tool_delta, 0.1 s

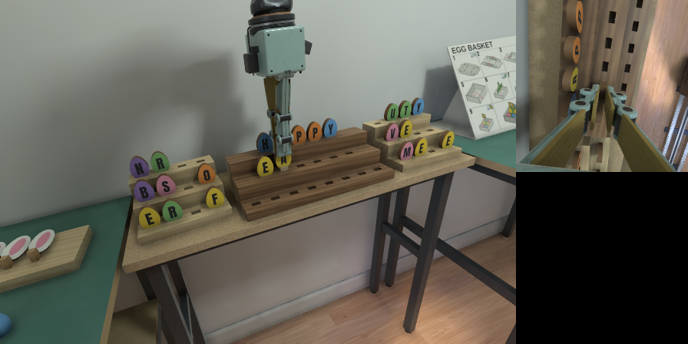R 31 221 572, 0 100 0, 32 0 -95, 10. Base. Camera 1144, -5 44 89, 99 11 0

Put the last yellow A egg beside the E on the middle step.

R500500506500500500490 B500500500
